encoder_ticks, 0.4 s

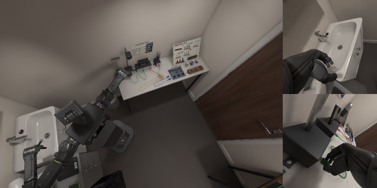R joints 67 88 -126 66 71 -53 130, 184 -740 867, 0 -3 -100, -64 -77 2, 11, tips 14 26 105, 21 50 105, 6 49 105, -8 36 47, -18 35 43. L joints 74 100 -81 135 65 -69 60, 364 383 1073, -18 -7 -98, -92 -33 19, 26, tips 13 -20 104, 20 -59 105, 5 -59 105, -9 -34 56, -18 -33 50. Torso joints 829. Base. Camera -374 -70 2239, 19 -34 -92, -87 -50 1
2815,3048,620,2803,2854,1447,3532,11,14,26,105,21,50,105,6,49,105,-8,36,47,-18,35,43,2893,3185,1125,3579,2787,1260,2732,26,13,-20,104,20,-59,105,5,-59,105,-9,-34,56,-18,-33,50,829,0,0,2048

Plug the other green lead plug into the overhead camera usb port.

2814,3044,622,2793,2857,1455,3528,0,16,51,95,18,38,101,5,38,99,-8,36,47,-18,34,44,2893,3185,1125,3579,2787,1260,2732,26,13,-20,104,20,-59,105,5,-59,105,-9,-34,56,-18,-32,50,829,0,0,2048
